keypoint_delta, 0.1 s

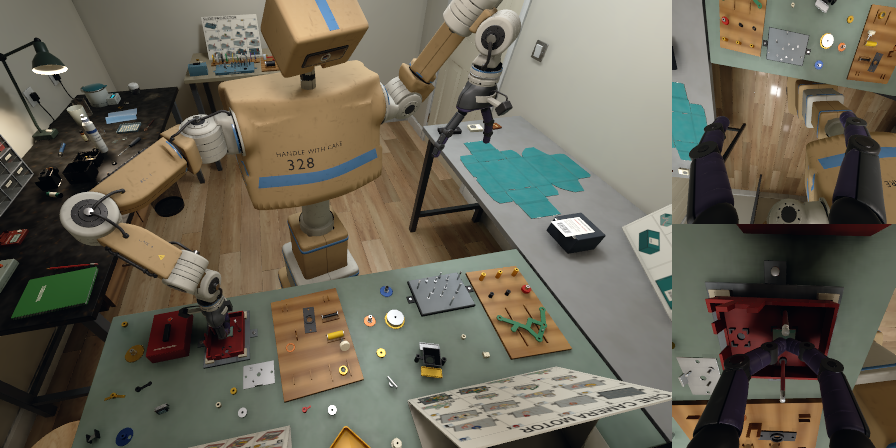R -319 857 425, 0 100 0, -19 0 98, 0, tips 0 -3 145, 0 7 146. L 298 410 667, 0 100 0, -92 0 -40, 126, tips 0 75 146, 0 -74 147. Base. Camera 888, -1 71 70, 100 1 0

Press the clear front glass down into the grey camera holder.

R498502499500500501500500501t500520489i500470481 L500500500500500500500500500 B500500500
